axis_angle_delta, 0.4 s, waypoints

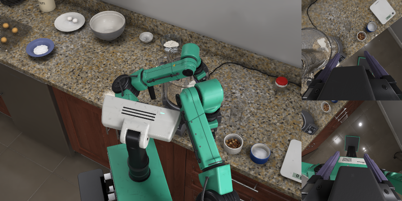R 270 28 572, 0 0 -100, 0 -100 0, 80. L 414 418 368, 30 2 -95, 21 -98 4, 80. Camera -26 -650 1611, 13 65 -75, 97 -24 -4

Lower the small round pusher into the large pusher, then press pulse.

right position: 0.0 0.0 0.0; rotation: 0.66 -0.72 -0.22 0.1
left position: 0.2 1.1 -2.0; rotation: -0.20 -0.61 0.77 10.4
